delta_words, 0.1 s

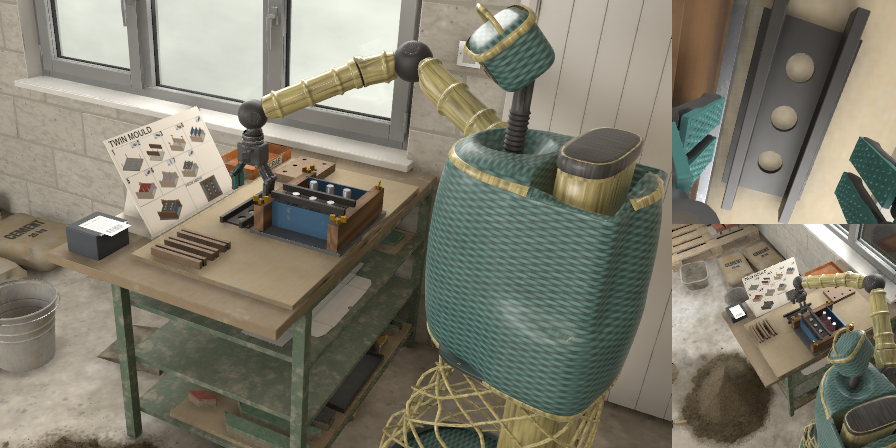R -209 813 1906, 0 100 0, -89 0 45, 96. Base. Camera 1654, 2 43 90, 100 -5 0

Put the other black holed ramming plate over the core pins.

R down 1 tipaway 0 B500500500
